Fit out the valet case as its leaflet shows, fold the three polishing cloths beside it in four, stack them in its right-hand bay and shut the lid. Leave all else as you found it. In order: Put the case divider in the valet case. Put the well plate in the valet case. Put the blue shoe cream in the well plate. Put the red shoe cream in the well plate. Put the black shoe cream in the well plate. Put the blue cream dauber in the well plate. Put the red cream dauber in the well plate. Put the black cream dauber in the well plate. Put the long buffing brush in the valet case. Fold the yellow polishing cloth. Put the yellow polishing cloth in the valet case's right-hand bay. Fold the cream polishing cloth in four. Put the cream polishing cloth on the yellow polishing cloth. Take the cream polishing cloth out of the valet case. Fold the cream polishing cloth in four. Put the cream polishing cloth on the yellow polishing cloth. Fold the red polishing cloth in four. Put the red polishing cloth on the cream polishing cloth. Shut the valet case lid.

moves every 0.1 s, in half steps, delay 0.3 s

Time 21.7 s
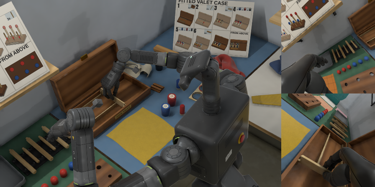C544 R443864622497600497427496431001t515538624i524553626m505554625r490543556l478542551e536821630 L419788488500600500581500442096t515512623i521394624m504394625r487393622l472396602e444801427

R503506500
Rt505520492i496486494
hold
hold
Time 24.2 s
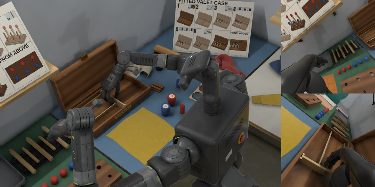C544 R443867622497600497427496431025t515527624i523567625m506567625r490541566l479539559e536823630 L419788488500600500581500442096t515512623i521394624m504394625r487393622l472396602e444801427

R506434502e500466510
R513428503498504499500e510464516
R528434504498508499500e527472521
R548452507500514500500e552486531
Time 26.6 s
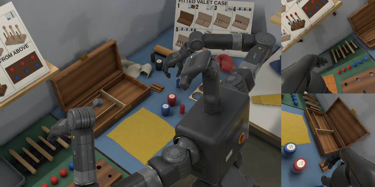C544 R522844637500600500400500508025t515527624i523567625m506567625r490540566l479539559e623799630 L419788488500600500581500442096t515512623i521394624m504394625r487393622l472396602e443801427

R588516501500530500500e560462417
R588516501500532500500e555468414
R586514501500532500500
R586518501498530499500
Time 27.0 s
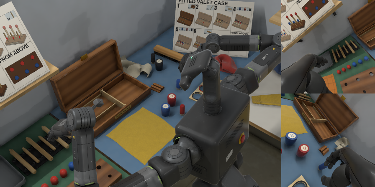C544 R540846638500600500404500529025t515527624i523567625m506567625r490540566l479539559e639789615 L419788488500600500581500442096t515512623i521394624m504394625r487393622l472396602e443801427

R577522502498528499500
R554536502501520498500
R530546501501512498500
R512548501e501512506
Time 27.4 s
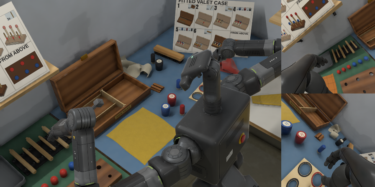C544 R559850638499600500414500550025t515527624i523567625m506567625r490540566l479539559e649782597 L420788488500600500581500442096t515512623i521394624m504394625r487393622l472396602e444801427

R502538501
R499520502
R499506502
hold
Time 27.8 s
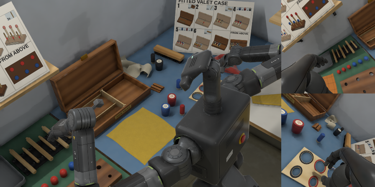C544 R567858638500600500419500559025t515527624i523567625m506567625r490540566l479539559e651781592 L420788488500600500581500442096t515512623i521394624m504394625r487393622l472396602e444801427

hold
hold
hold
hold
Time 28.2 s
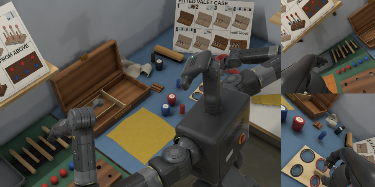C544 R567861639500600500419500559025t515527624i523567625m506567625r490540566l479539559e651782593 L420788488500600500581500442096t515512623i521394624m504394625r487393622l472396602e443801427

R496500502
hold
R498500503
hold
R499500502
hold
R497502500
R497506500
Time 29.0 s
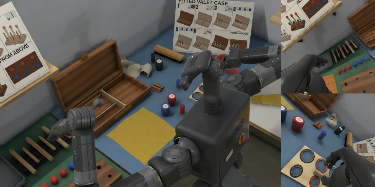C544 R567861639500600500419500559025t515527624i523567625m506567625r490540566l479539559e651783593 L420788488500600500581500442096t515512623i521394624m504394625r487393622l472396602e444801427

R499512502500502500500
R499518502500504500500
R499522502500504500500
R499526502500504500500
R499528502500506500500
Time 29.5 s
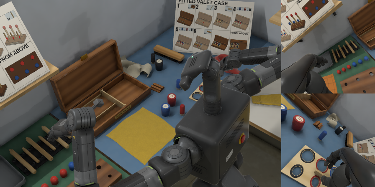C544 R567863639500600500419500559025t515527624i523567625m506567625r490540566l479539559e651783594 L420788488500600500581500442096t515512623i521394624m504394625r487393622l472396602e444801427

R497526500
R497520500500504500500
R497514500
R499508502
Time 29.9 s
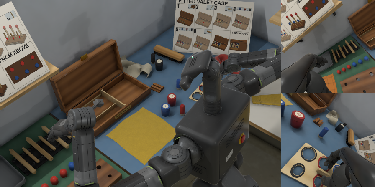C544 R567868639500600500422500562025t515527624i523567625m506567625r490540566l479539559e651787596 L420788488500600500581500442096t515512623i521394624m504394625r487393622l472396602e444801427

hold
hold
hold
Rt500505500i500496500m500495500
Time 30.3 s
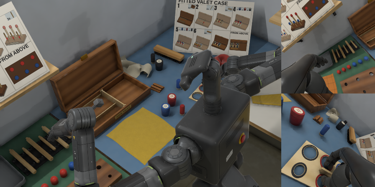C544 R566872639500600500423500563025t515527624i523567625m506567625r490540566l479539559e651789597 L420788488500600500581500442096t515512623i521394624m504394625r487393622l472396602e444801427

hold
Rt500505500i500496500m500495500
Rt500505500i500496500m500494500
Rt500505500i500496500m500495500
Rt500505500i500496500m500494500
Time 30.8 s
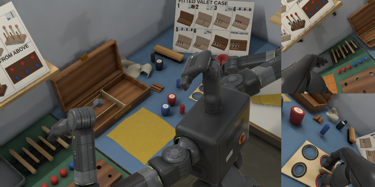C544 R566872639500600500423500563017t515531624i523563625m506562625r490540566l479539559e651789597 L420788488500600500581500442096t515512623i521394624m504394625r487393622l472396602e444801427

Rt500505500i500495500m500494500
Rt500505500i500495500m500494500
Rt500500499i500495500m500499499
Rt500500499i500495500
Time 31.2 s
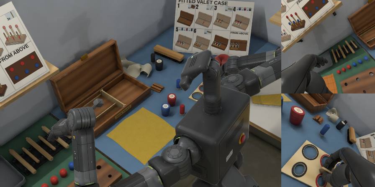C544 R567872639500600500423500563006t515536625i523559625m506556626r490540566l479539559e651789597 L420788488500600500581500442096t515512623i521394624m504394625r487393622l472396602e444801427

Rt501508498i500498499m499495498
Rt502519494i499495497m499490496r500501498l500501499
Rt503528489i498491495m499487494r500500497l501500497
Rt503529488i497489495m499485493r500500497l501501497
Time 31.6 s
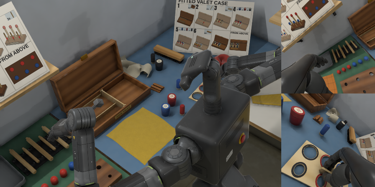C544 R567872639500600500423500563004t515535625i524554626m507555626r490540566l479539559e651789597 L420788488500600500581500442096t515512623i521394624m504394625r487393622l472396602e444801427

Rt503527489i497488495r500500497
Rr500500497l500500498
R497494500t502527488r500500497l500500498
R499486502
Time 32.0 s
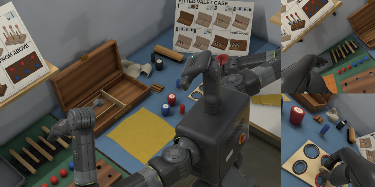C544 R567872639500600500423500563000t516539625i524554625m509554626r490540563l479539556e651789597 L420788488500600500581500442096t515512623i521394624m504394625r487393622l472396602e444801427

R500476500m496486492r500501497l500501498
R500470500
R497464500e507488485
R497460500r500501498l500501498
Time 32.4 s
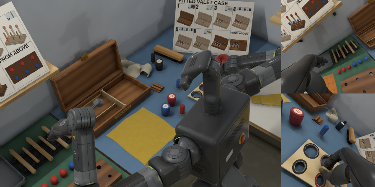C544 R567870639500600500423500564000t516539625i524554625m509554626r490540560l479540554e651788597 L420788488500600500581500442096t515512623i521394624m504394625r487393622l472396602e444801427

R499458502
R499460502
R499462502i497489495r499501499l500501500
R497466500
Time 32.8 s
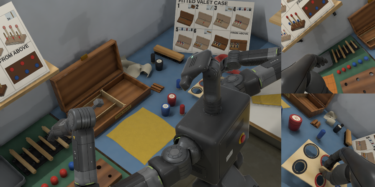C544 R566862639500600500423500563000t516539625i524554625m509553626r490542557l478541552e651785594 L420788488500600500581500442096t515512623i521394624m504394625r487393622l472396602e444801427

R499474502
R499480502
R499488502
hold
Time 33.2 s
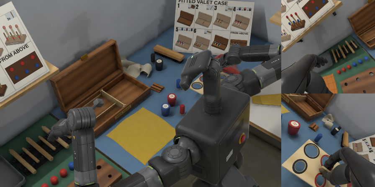C544 R566855639500600500423500563000t516539625i523554625m509553626r490542556l478542551e652782591 L420788488500600500581500442096t515512623i521394624m504394625r487393622l472396602e444801427

hold
R487498507
R472494513500502500500
R457492522e483524550
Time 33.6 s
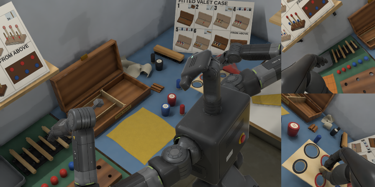C544 R567853639500600500423500563000t516539625i523554625m509553626r490542556l478542551e652781590 L420788488500600500581500442096t515512623i521394624m504394625r487393622l472396602e444801427

R445490528503502500500e476530563
R434488532e465528574
R429488536503502500500e458530579
R426488536t501527488i498489496m496485492r500501500e450534580
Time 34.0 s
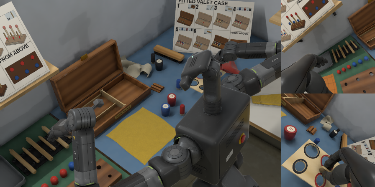C544 R560852642500600500423500564000t516539625i523554625m509553626r490542556l478542551e650783596 L420788488500600500581500442096t515512623i521394624m504394625r487393622l472396602e444801427

R426486536503502500500e446534575
R427486532
R427486529503500500500m500487492
R426488520503500500500
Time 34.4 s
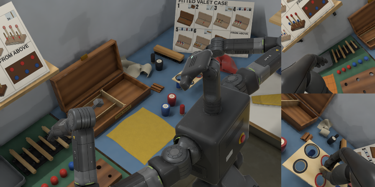C544 R545850649500600502424499565000t515539625i524555625m506553626r490543556l478542551e641790612 L420788488500600500581500442096t515512623i521394624m504394625r487393622l472396602e444801427

R426492510503502500500
R427494496503502500500m504489494
R427494483
R428496472
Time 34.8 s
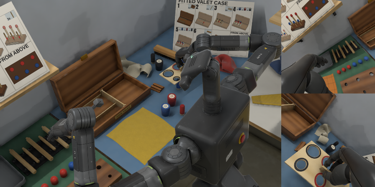C544 R530847655501600503424499565000t515539625i524555626m501552625r490543556l478542551e629797626 L419788488500600500581500442096t515512623i521394624m504394625r487393622l472396602e443801427

R429498464t500526488i497487494m501487493
R428500462e424522532
R427500460
R428498462
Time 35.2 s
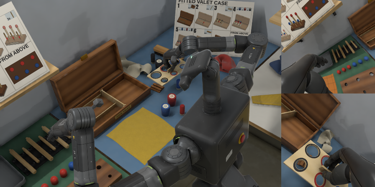C544 R515847651501600504425498566000t516539625i524555626m505553626r490543556l478542551e614804636 L419788488500600500581500442096t515512623i521394624m504394625r487393622l472396602e443801427

R427500460
R427498460
R428498459
R430498460502500501500
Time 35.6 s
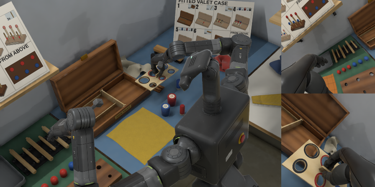C544 R500847643501600504425498566000t516539625i524554625m508553626r490543556l478542551e597809642 L419788488500600500581500442096t515512623i521394624m504394625r487393622l472396602e443801427

R430500460t499527488i497489495
R428500462e415504494
R428498462
R430496460
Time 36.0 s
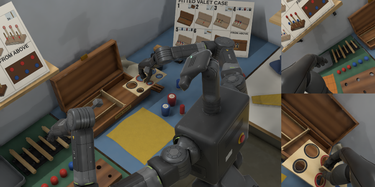C544 R484847634501600504425498566000t516539625i524554625m508553626r490543556l478542551e578813644 L419788488500600500581500442096t515512623i521394624m504394625r487393622l472396602e443801427

R430500460
R430498463
R431498461
R431498461
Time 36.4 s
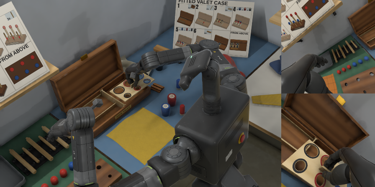C544 R469848626501600504425498566000t516539625i525554625m508553626r490543556l478542551e560814641 L419788488500600500581500442096t515512623i521394624m504394625r487393622l472396602e444801427

R430498460e426494468
R428500462e429492464
R430500463
R430506466
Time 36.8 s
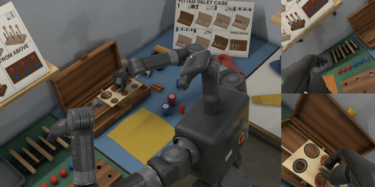C544 R454848618501600504425498566000t516539625i525554625m508553626r490543556l478542551e544815636 L419788488500600500581500442096t515512623i521394624m504394625r487393622l472396602e444801427

R431510468
R430516473
R430520476
R440524479
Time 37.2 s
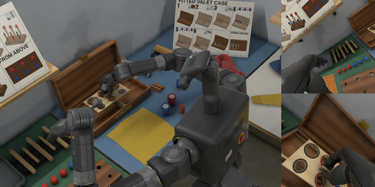C544 R438849610501600504425498566000t516539625i525554625m508553626r490543556l478542551e529814627 L419788488500600500581500442096t515512623i521394624m504394625r487393622l472396602e444801427

R455526483
R475528490
R493528499
R502516501
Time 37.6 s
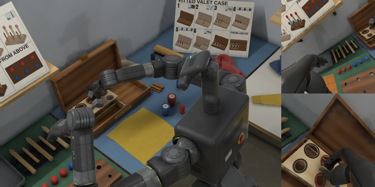C544 R424854605501600504425498566000t516539625i525554625m508553626r490543556l478542551e518815617 L419788488500600500581500442096t515512623i521394624m504394625r487393622l472396602e444801427

hold
R503498500
hold
hold
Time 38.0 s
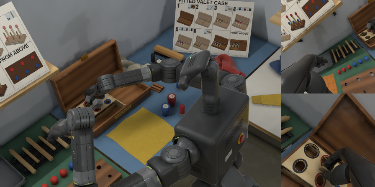C544 R422859604501600504425498566000t516539625i525554625m508553626r490543556l478542551e515817613 L419788488500600500581500442096t515512623i521394624m504394625r487393622l472396602e443801427

hold
Re499492502
R506494499
hold
R506496499
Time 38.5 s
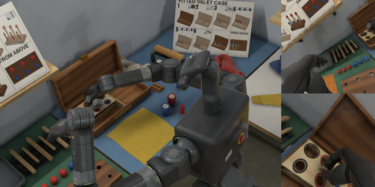C544 R422859604501600504425498566000t516539625i525554625m508553626r490543556l478542551e515817613 L419788488500600500581500442096t515512623i521394624m504394625r487393622l472396602e443801427

hold
Rt498527488m497488494
hold
hold
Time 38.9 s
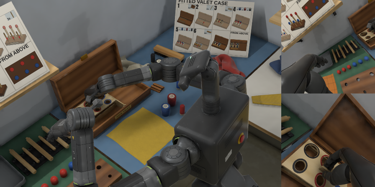C544 R422859604501600504425498566000t516539625i525554625m508553626r490543556l478542551e516816614 L419788488500600500581500442096t515512623i521394624m504394625r487393622l472396602e443801427

hold
R503498502502498501500
R503500502
R503502502502498501500
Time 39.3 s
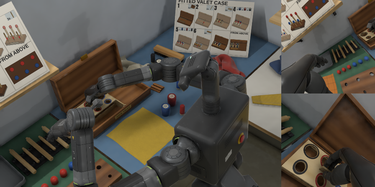C544 R422859604501600504425498566000t515539625i524554625m505554626r490543556l478542551e516816614 L419788488500600500581500442096t515512623i521394624m504394625r487393622l472396602e443801427

R503502502503498502500
R503502502
R502504501500500503500
R500506500
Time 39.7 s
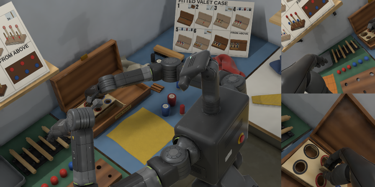C544 R422859604500600506424496565000t515539625i524554625m505554626r490543556l478542551e516817615 L419788488500600500581500442096t515512623i521394624m504394625r487393622l472396602e443801427

R500508500
R500506500
hold
R503500500
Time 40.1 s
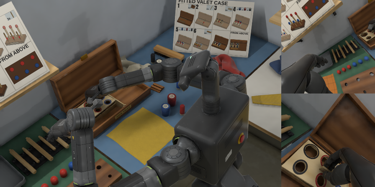C544 R422861605499600506424495565000t515539625i524554625m505554626r490543556l478542551e517818615 L419788488500600500581500442096t515512623i521394624m504394625r487393622l472396602e443801427

hold
hold
hold
hold
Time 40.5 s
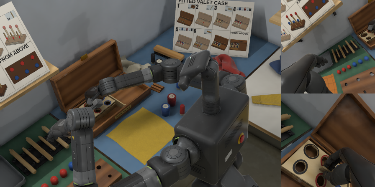C544 R422862605499600506424495565000t515539625i524554625m505554626r490543556l478542551e516818614 L419788488500600500581500442096t515512623i521394624m504394625r487393622l472396602e443801427

R502498501t499526489i497488495m500486493
R500498500502500501500
R500498500502502501500
R500498500
R500498500502502501500
R500498500
R500498500502502501500
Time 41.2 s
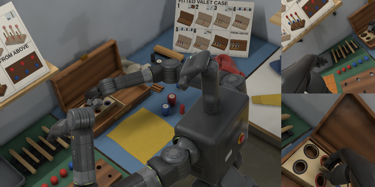C544 R422862605498600507425494565000t515539625i525554625m506554627r490543556l478542551e516819614 L419788488500600500581500442096t515512623i521394624m504394625r487393622l472396602e443801427

R500498500
R500498500
R500498500502500501500
hold
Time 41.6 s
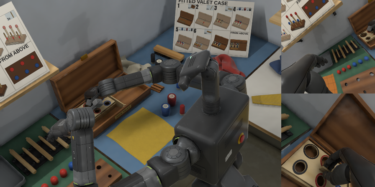C544 R421863605498600508426493566000t515539625i525554625m506554627r490543556l478542551e516819614 L419788488500600500581500442096t515512623i521394624m504394625r487393622l472396602e443801427

hold
R503498500500500500500
hold
hold
Rt500526488i496487494m499487493
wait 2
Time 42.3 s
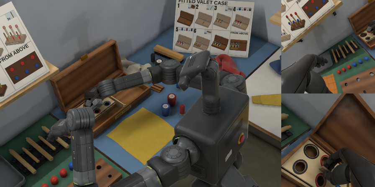C544 R421863605498600509426492567000t515539625i525554625m506554627r490543556l478542551e515819613 L419788488500600500581500442096t515512623i521394624m504394625r487393622l472396602e443801427

R501500498
R503502500
R503504500
R501504498
R501506498
R501504498500500500500
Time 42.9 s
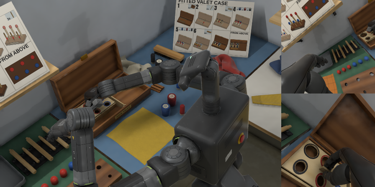C544 R421863605498600509426492567000t515539625i524554625m508554627r490543556l478542551e515819613 L419788488500600500581500442096t515512623i521394624m504394625r487393622l472396602e443801427

R501504498
R503504500
hold
hold
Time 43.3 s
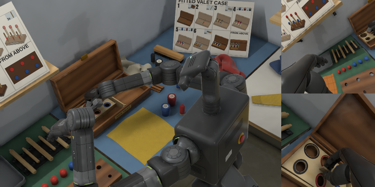C544 R421865605498600509426492567000t514539625i524554625m508554626r490543556l478542551e515820613 L419788488500600500581500442096t515512623i521394624m504394625r487393622l472396602e443801427

R503498500
hold
hold
Rt500514496i498494498m499493497
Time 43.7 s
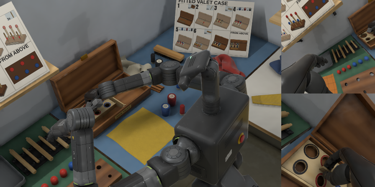C544 R421866605498600509426493567001t515538625i523554625m508554627r490543556l478542551e515820613 L419788488500600500581500442096t515512623i521394624m504394625r487393622l472396602e443801427

Rt499500500i500499500m500499500
Rt500499500i500501500m500501500
Rt500499500i500501500m500502500
Rt500499499i500502499m500502499
Rt500498499i500503499m500503499
Rt500492499i500509500m499509499r500498503l501498502
Rt501491500i500511501m499511499r500499503l500499503
Ri500507501m499508500r500498507l501498505
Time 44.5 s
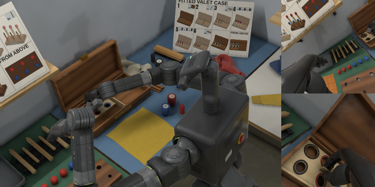C544 R421866605498600509426493567005t514536625i524556625m508556627r490543556l478542551e515820613 L419788488500600500581500442096t515512623i521394624m504394625r487393622l472396602e443801427

Rm499503500r500499505l500499504
Rt500499500r500500504
Rr500500502l500500502
Rr500500502
